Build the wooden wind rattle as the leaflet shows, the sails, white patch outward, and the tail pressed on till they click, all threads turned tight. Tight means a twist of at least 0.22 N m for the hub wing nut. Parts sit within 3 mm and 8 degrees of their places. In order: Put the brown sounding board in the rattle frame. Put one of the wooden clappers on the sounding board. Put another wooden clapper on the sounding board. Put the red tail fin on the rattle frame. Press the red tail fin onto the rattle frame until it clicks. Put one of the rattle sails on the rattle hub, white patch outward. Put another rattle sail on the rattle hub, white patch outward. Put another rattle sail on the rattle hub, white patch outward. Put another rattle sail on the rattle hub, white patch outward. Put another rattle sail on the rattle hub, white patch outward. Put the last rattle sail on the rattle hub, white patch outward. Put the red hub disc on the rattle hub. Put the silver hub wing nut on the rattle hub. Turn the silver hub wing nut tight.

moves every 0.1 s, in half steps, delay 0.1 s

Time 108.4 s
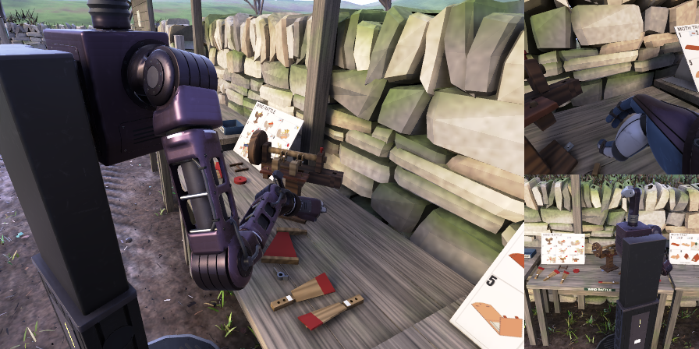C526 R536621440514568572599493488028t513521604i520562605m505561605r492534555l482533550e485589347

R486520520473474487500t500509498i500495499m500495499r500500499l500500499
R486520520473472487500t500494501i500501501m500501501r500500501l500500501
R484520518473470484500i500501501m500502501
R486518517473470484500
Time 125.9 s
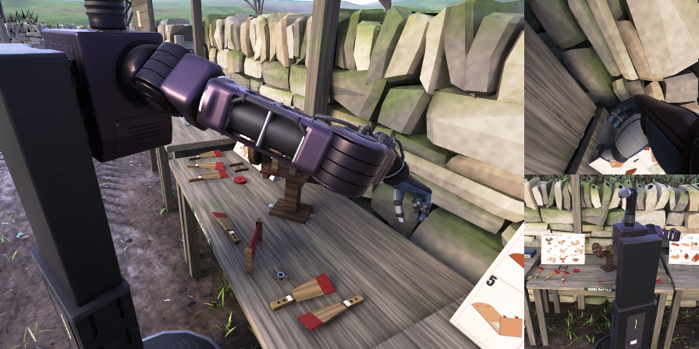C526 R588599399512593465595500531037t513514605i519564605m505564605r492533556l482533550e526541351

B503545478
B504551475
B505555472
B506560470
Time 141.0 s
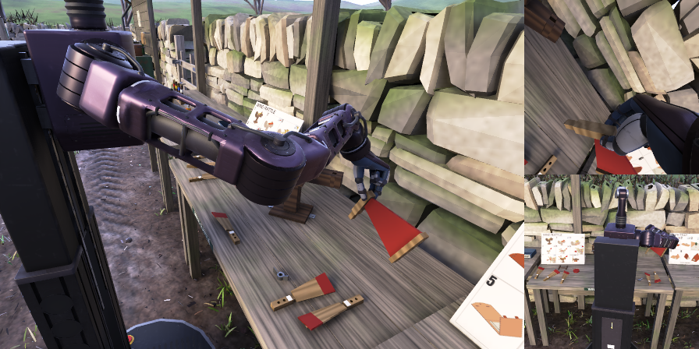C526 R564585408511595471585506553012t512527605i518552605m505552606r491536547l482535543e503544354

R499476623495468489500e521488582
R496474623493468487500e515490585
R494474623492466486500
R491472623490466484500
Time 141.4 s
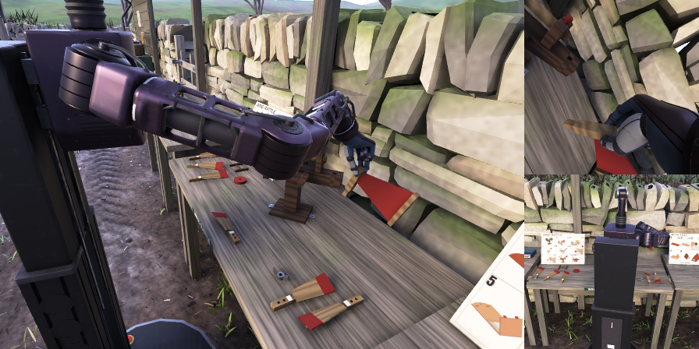C526 R564581432525593472572502570012t512527605i518552605m505552606r491536547l482535543e506542371

R487470621490466481500
R485466620489466480500
R482466617489466480500
R483470611489468480500
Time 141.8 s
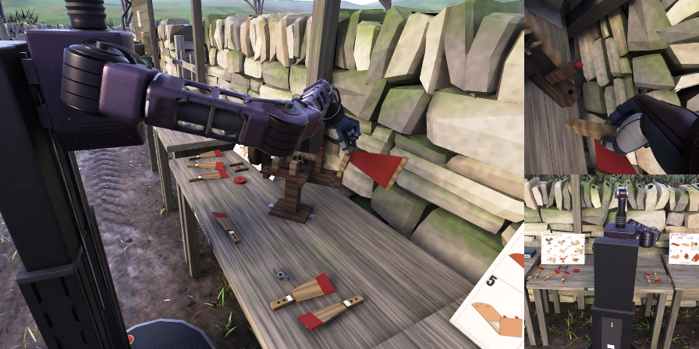C526 R562575456542587473554500584012t512527605i518552605m505552606r491536547l482535543e506538389

R484496587490476481500
R489522558495484486500
R491536528i500487495m500485492
R496530510500496497500
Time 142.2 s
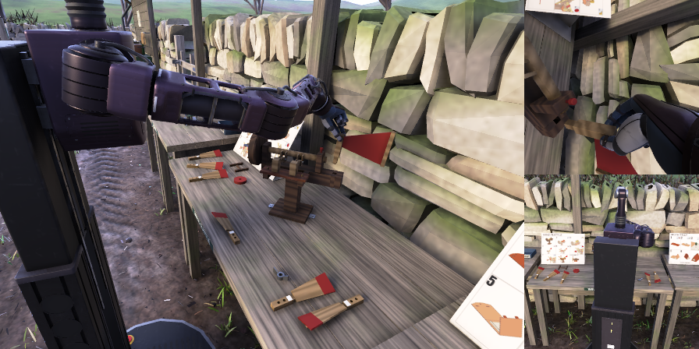C526 R560575472555580475540500591012t512527605i518552605m505552606r491536547l482535543e502539399

R497520500
R497512500
R497506500
hold
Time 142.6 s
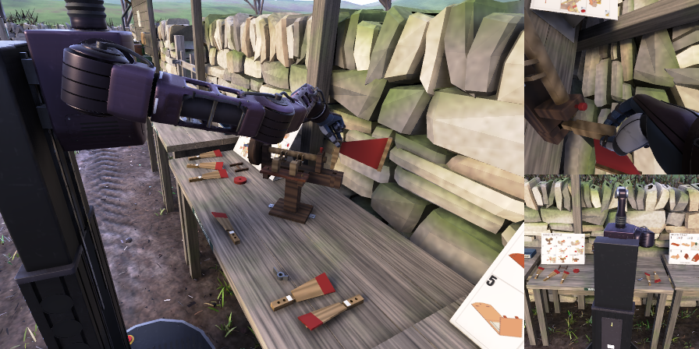C526 R560579472555580476539500592012t512527605i520551605m507552606r491536547l482535543e502541399

hold
hold
hold
Rt503526489m498486492
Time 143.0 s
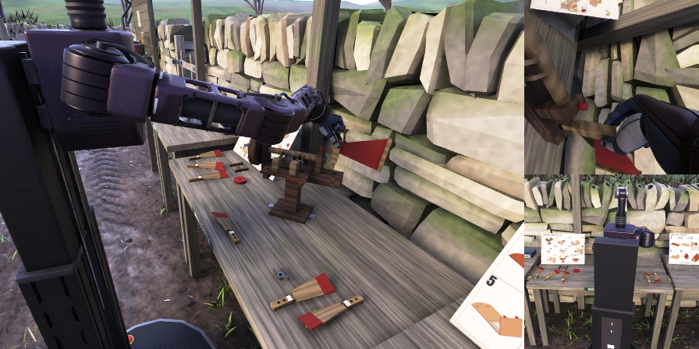C526 R560579472555580476540500592012t512527605i520551605m507552606r491536547l482535543e502541399

hold
R497500500499502496500
R497504500499502490500
R497506503497502489500e497502500
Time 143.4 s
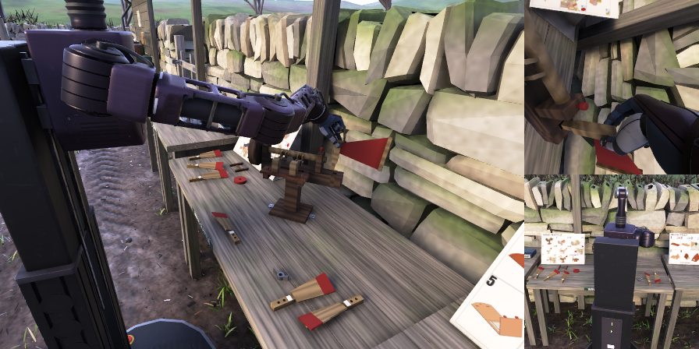C526 R560580472557578475540499592012t512527605i520551605m507552605r491536547l482535543e502541399

R497506503497504489500t504526489
R497502503499504490500
R496504501499502490500
hold
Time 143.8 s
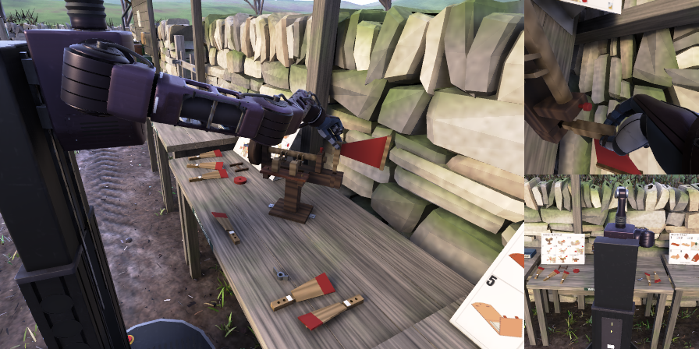C526 R560581472562574473542497591012t512527605i520551605m507552605r491536547l482535543e501542400

R497502500499502496500
hold
hold
Rt505526489m497485493
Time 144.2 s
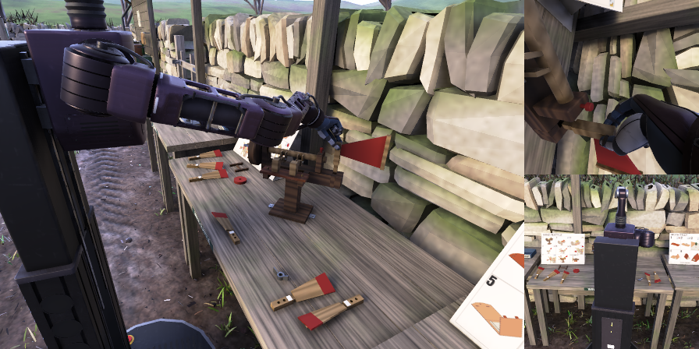C526 R560581472563573473543497590012t513527605i520551605m507552605r491536547l482535543e501542400

R497498500
hold
hold
hold
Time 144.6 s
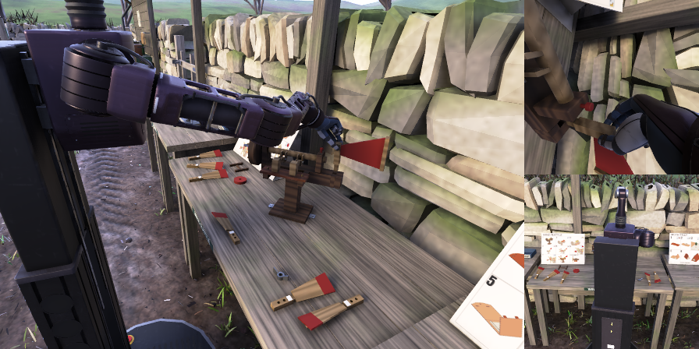C526 R560581472563573473543497590012t515526605i519552605m506550605r491536547l482535543e501542400

R497498500499498501500
R497498500497496503500t500527488m499488493
R497496500497496503500
R499496501497498503500
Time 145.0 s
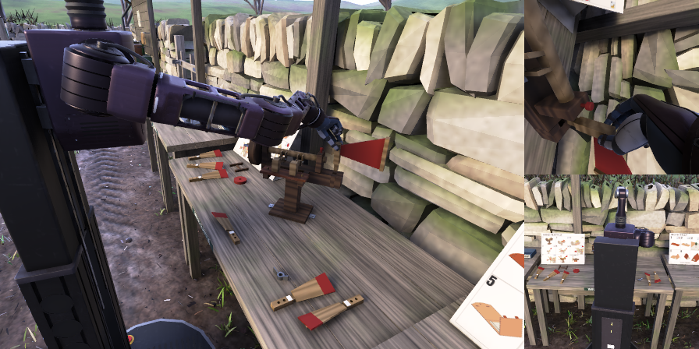C526 R560581472562573473541499591012t515527605i519552605m506551605r491536547l482535543e501542400

hold
R496498501499500501500
hold
R497498500
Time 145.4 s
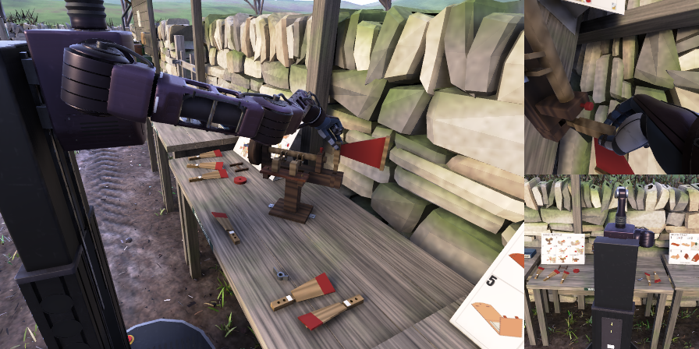C526 R560581472561574472541500591012t515527605i519552605m506551605r491536547l482535543e501541400

hold
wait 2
R499498501496496501500t500526489m499487494
R499498501494494503500
R499498501493492504500
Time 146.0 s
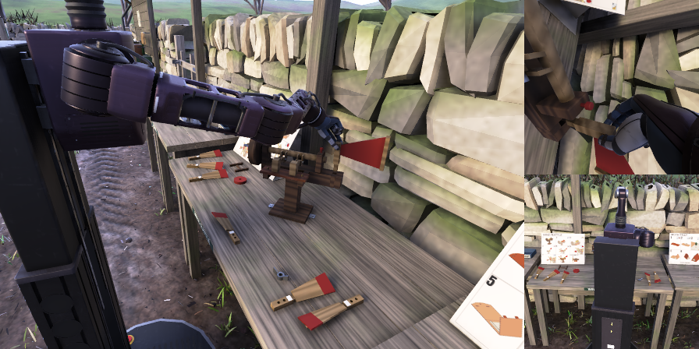C526 R560581472561574472540501592012t515527605i519552605m506551605r491536547l482535543e501541400

R499498501493492504500
R499498501493494504500
R499500501496496504500
R499500501497496503500
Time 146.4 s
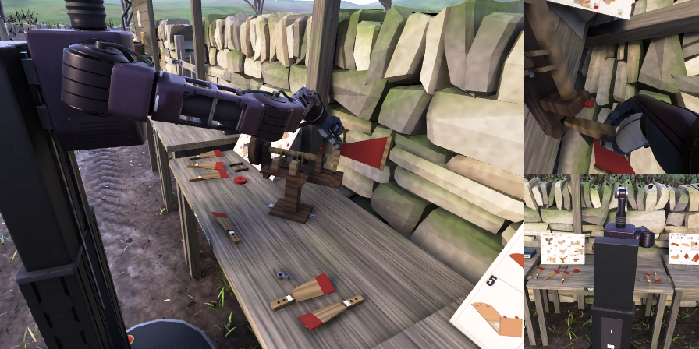C526 R561581472560574471535507593012t514527605i520552605m507551605r491536547l482535543e501540402

R497498500
hold
R497498500
hold
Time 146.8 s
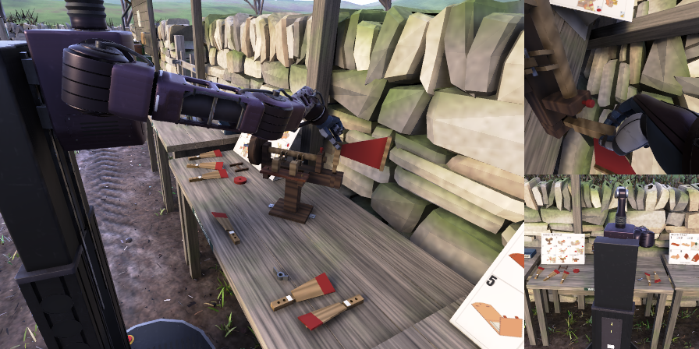C526 R561581472560575472534508594012t514527605i520552605m507551605r491536547l482535543e501539401

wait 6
R496500499499500499500
R496500499499502499500
R497500500500502497500i498489496m498486493
R496500501
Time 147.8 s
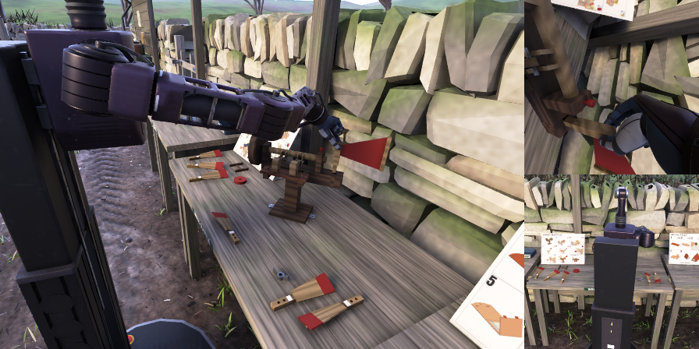C526 R561581472560574471535508593012t514527605i519552605m507551605r491536547l482535543e501540401

R496500501500502497500
R496500501500504497500
hold
R496500501503502497500
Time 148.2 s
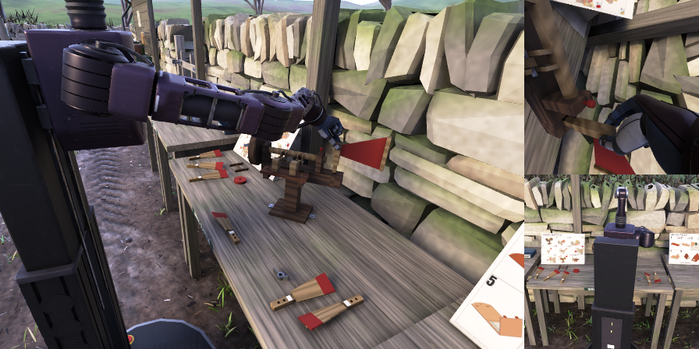C526 R561581472561574470536507593012t514527605i519552605m507551605r491536547l482535543e501540402

R497500500
R497500500501502496500
R497500500
R497502500500502497500
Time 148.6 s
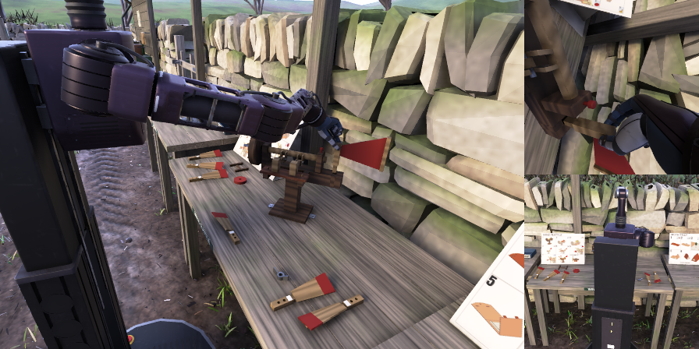C526 R560581472562573471537506593012t514527605i519552605m507551605r491536547l482535543e501541401

R497504500
R499506501
R499508501
R497508500
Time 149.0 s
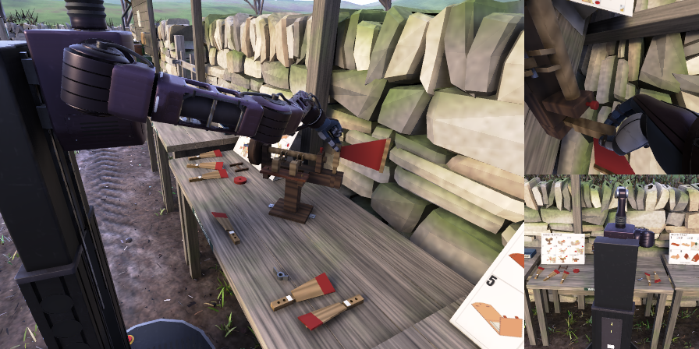C526 R561583472562573470538505592012t514527605i519552605m507551605r491536547l482535543e500542402

R496512501
R496516501
R497518500
R497518500
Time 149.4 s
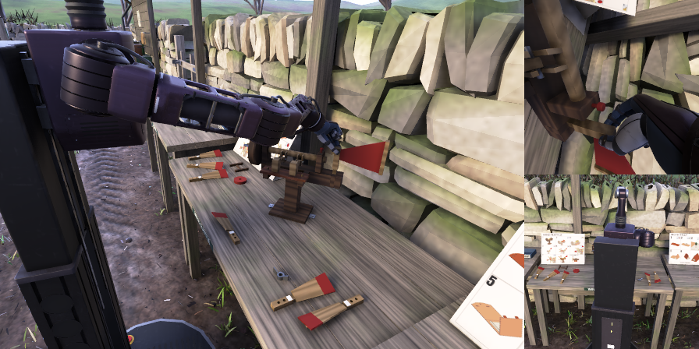C526 R560585472562573470538505592012t514527605i519552605m507551605r491536547l482535543e500543402

R497518500
R497516500
R497510500
hold
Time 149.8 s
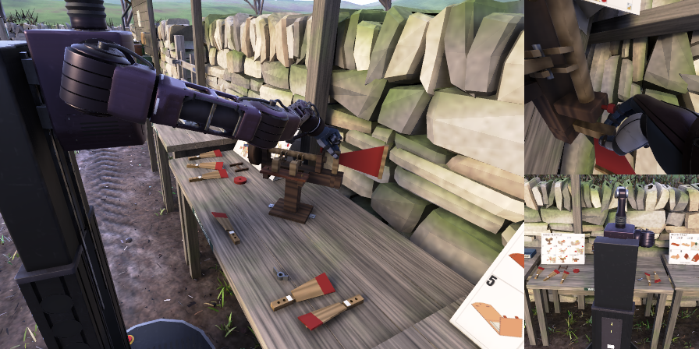C526 R560589472562573470538505592012t514527605i519552605m507551605r491536547l482535543e499544402

R497500500i499489496m497485492
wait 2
Rt501514496i500494499m500492497
Rt501500500i499500500m501499500
Rt500498500i500502500m502502500
Rt500496500i499504500m501504500
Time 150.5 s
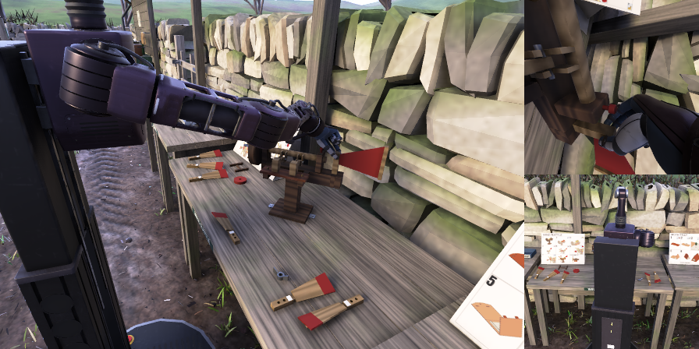C526 R560589472562573470538505592015t513525605i519553605m506553606r491536547l482535543e499545403

Rt500496500i500505500m501505500
hold
Ri501500500m500502500r500498502l500500501
Ri501499500r500499503l500498505
R499488501t500500499m499500499r500498506
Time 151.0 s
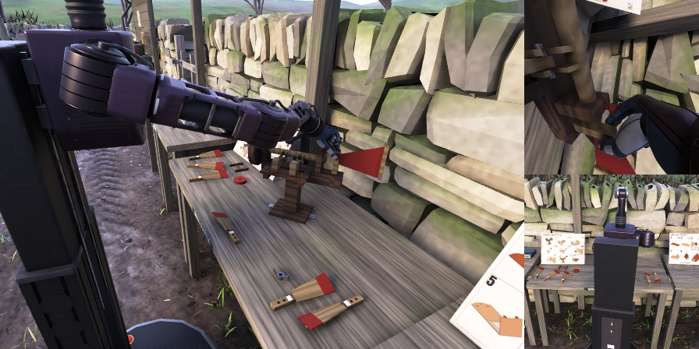C526 R560589472562573470538505592024t513521605i519558605m507557606r491536547l482535543e499545403

R499468501r500500504l500499502
R499442501r500500502l501500501
R497418500r500500502l501500501e519456490
R499424499504500507500i500501500l500500502
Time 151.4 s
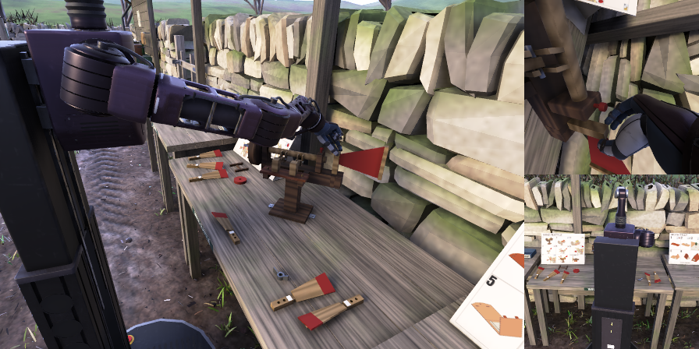C526 R561582472562573470538505592023t513521604i520556605m506557605r491535552l482533547e501540401

R503454494510500519500l500500501
R506494492511502523500r500500502l500500502
R506522492508500517500
R500534497
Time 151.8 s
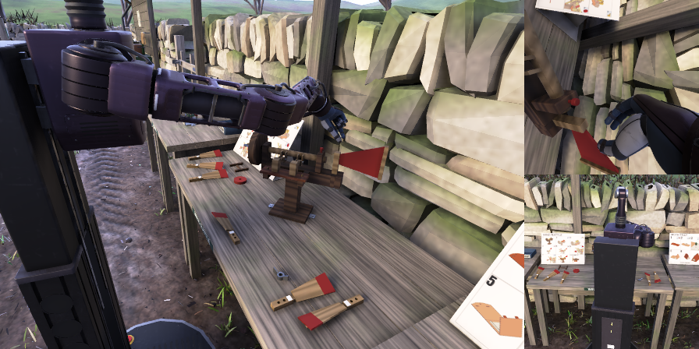C526 R561575471553580474538505592023t513521604i520557605m506557605r491534555l482533549e503537400

R497532500501500501500
R496522501
R497514500
R499508501
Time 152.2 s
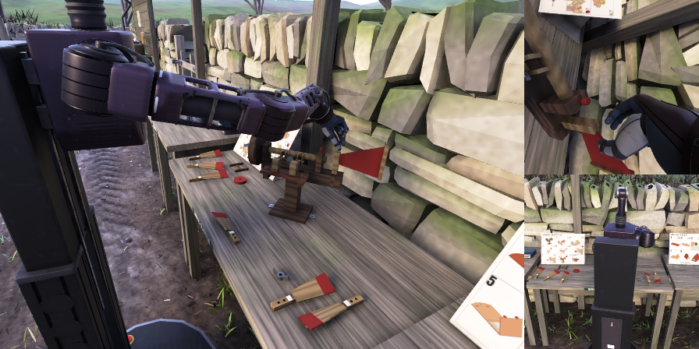C526 R561581471552582475538504593023t513521604i520557605m506557605r491534555l482533550e502539400

hold
hold
hold
hold
hold
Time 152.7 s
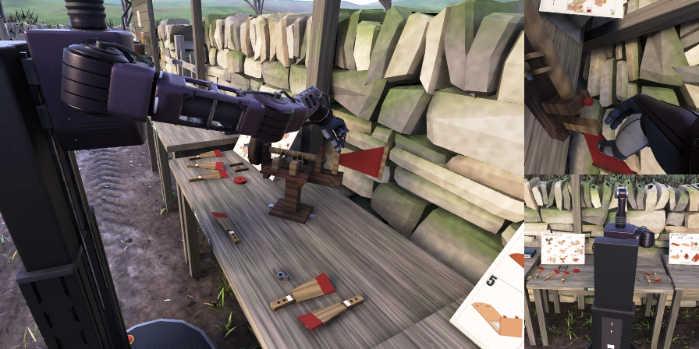C526 R562582471552582475538504593023t513521604i520557605m506557605r491534555l482533550e502540400

Rt499504500i500496500m500496500
hold
Ri500496500m500496500
Rt500503500i500496500m500495500
Rt500503500i500496500
Rt500503500i500496500m500495500
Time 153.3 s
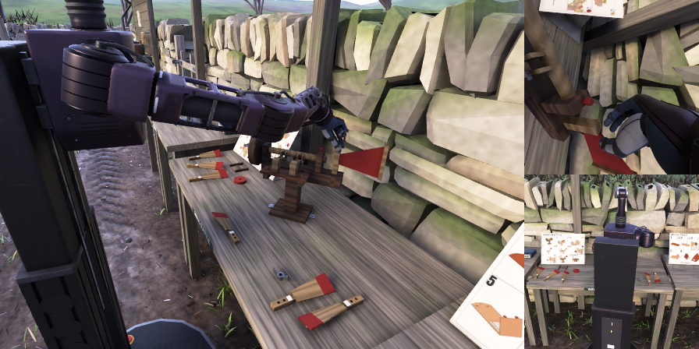C526 R562582471552582475538504593014t512526604i520552605m506552605r491534555l482533550e502540400

Rt500503500i500495500m500495500
Rt500503500i500495500m500495500
Rt500503500i500495500m500495500
Rt500499500i500495500m500495500
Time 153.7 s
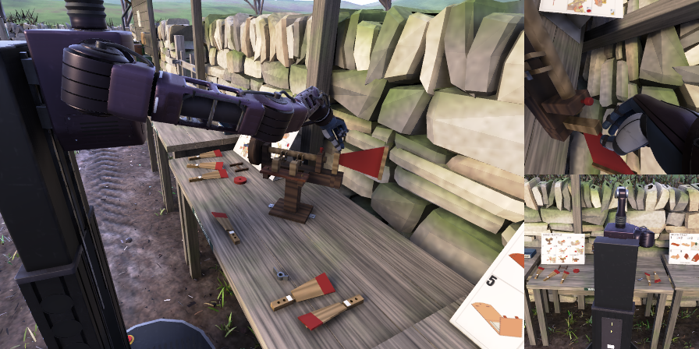C526 R562582471552582475538504593004t513529604i520547605m506546605r491534555l482533550e502540400

Rt500501500i500499500m500499500
Rt501507498i499496498m499497498r500500499l501500499
R497502500t500504500i500498500m500499500r500499500l501500500
R497506500t500503500
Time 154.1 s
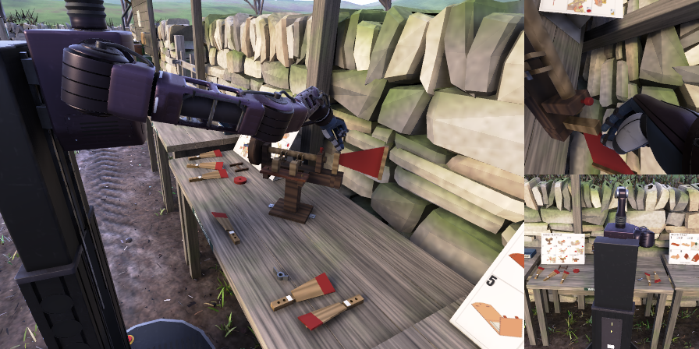C526 R562582471552582475538504593000t513533604i519543605m505542604r491534555l482533550e502540400

R497512500t500502501
R497514500t500503500
R497516500t500504500
R497520500t500504498i500498499m499497498r500500499l500500499
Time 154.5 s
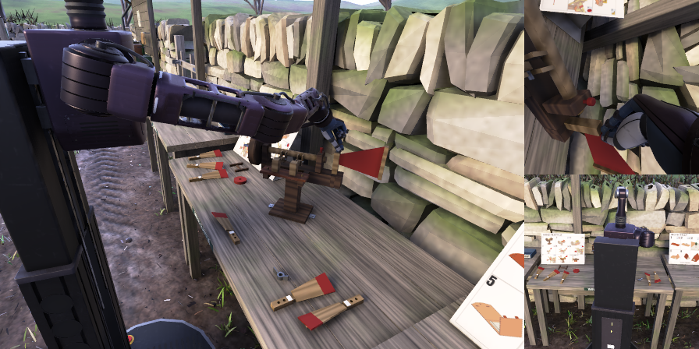C526 R562583471553581475538504593000t513533605i520541605m506542605r492533555l482533550e501541400

R496524499t500504498r500500498l500500498
R496530496t501505498m500497499r500500497
R496534496t501505499l500500498
R496538493r500501498
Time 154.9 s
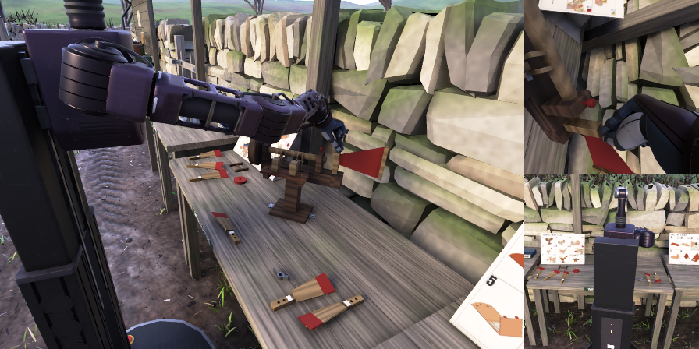C526 R562583472554581476537502593000t512533604i519539604m505541605r492533553l482533548e501541401

R496540493l500501499
Rr500501499l500501499
Rr500501499
Rt501505498i501502501
Rr500500499
R496536490m499499499
R496516490t501500499i502508502m500504500r500500501
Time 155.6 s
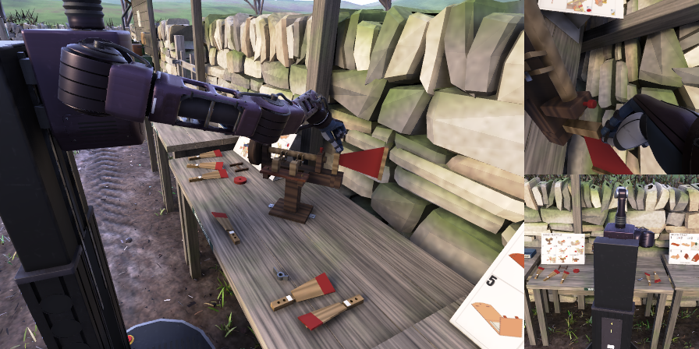C526 R562583472554581477537502593000t511532605i518538604m506541605r492535551l482534547e501541401

R496492490t501491500i503515503m500514501l500500501
R493458484497498506500t500484500i502519501m500516500r500500502
R489430472500496506500i502520500m500517500l500500501e525464454
R476456443500490508500t500490500i500513499r500500502l500500501
